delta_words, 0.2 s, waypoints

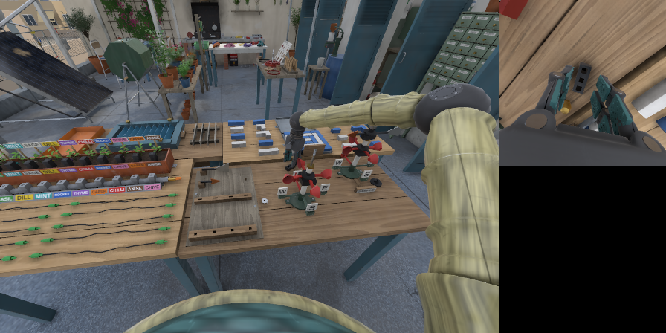R 225 625 755, 0 100 -1, -60 0 80, 42. Base. Camera 677, 0 66 75, 100 0 0

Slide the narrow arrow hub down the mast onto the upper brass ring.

R right 3 down 33 near 2 tipaway 0 B500500500
